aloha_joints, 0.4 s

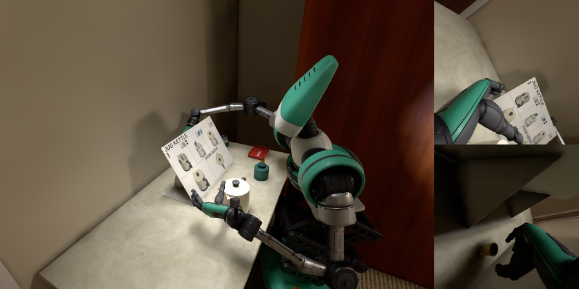R joints -54 124 61 67 146 -62 -111, 665 -326 77, 44 5 -90, -11 99 0, 35, tips 15 12 124, 15 81 126, 6 44 74, -10 40 66, -21 40 59. L joints 10 26 12 133 81 -50 70, 504 140 173, 16 -98 13, -96 -12 27, 96, tips 15 12 123, 21 -106 124, 4 -106 125, -13 -107 122, -28 -104 102. Torso joints 114. Base. Camera 452 804 705, 2 -89 -46, -100 -1 -2
[0.176, 0.457, 0.218, 2.326, 1.413, -0.873, 1.230, 1.00, 0.015, 0.012, 0.123, 0.021, -0.106, 0.124, 0.004, -0.106, 0.125, -0.013, -0.107, 0.122, -0.028, -0.104, 0.102, -0.936, 2.157, 1.073, 1.174, 2.556, -1.089, -1.945, 0.36, 0.015, 0.012, 0.124, 0.015, 0.081, 0.126, 0.006, 0.044, 0.074, -0.010, 0.040, 0.066, -0.021, 0.040, 0.059, 0.114, 0.000, 0.000, 0.000]

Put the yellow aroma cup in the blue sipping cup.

[0.176, 0.457, 0.218, 2.326, 1.412, -0.873, 1.231, 1.00, 0.015, 0.012, 0.123, 0.021, -0.106, 0.124, 0.004, -0.106, 0.125, -0.013, -0.107, 0.122, -0.028, -0.104, 0.102, -0.935, 2.153, 1.072, 1.176, 2.555, -1.090, -1.947, 0.36, 0.015, 0.012, 0.124, 0.015, 0.082, 0.126, 0.006, 0.044, 0.073, -0.010, 0.040, 0.066, -0.022, 0.040, 0.059, 0.114, 0.000, 0.000, 0.000]
